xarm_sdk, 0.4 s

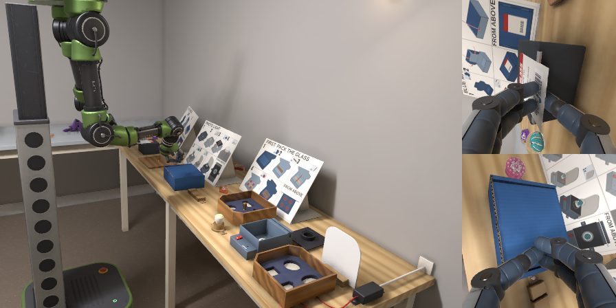R 500 -49 153, 55 42 -72, 83 -19 53, 0, tips 0 -4 144, 12 4 146, -12 6 146. L 486 604 78, 93 -1 -38, -38 1 -93, 0, tips 0 9 146, 12 -8 148, -12 -8 148. Base. Camera -154 -1625 714, 50 82 -29, 86 -51 6
right.set_servo_cartesian([499.7, -48.8, 152.8, 143.9, -26.9, 95.6])
right.set_gripper_position(0)
right.move_thumb(0.0, -4.0, 144.2)
right.move_index(11.5, 3.8, 146.1)
right.move_middle(-11.5, 5.6, 145.9)
left.set_servo_cartesian([485.9, 604.3, 77.5, -112.3, 0.2, -90.5])
left.set_gripper_position(0)
left.move_thumb(0.0, 8.7, 146.0)
left.move_index(11.5, -8.3, 147.9)
left.move_middle(-11.5, -8.3, 148.1)
base.move(0.0, 0.0, 0.0)

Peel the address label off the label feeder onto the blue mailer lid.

right.set_servo_cartesian([500.0, -48.4, 152.7, 143.9, -26.9, 95.7])
right.set_gripper_position(1)
right.move_thumb(0.0, -2.8, 143.6)
right.move_index(11.5, 1.8, 145.9)
right.move_middle(-11.5, 5.0, 145.8)
left.set_servo_cartesian([486.2, 604.2, 96.5, -112.3, 0.2, -90.5])
left.set_gripper_position(3)
left.move_thumb(0.0, -0.9, 141.0)
left.move_index(11.5, 0.6, 143.3)
left.move_middle(-11.5, 1.4, 143.3)
base.move(0.0, -0.1, 0.0)
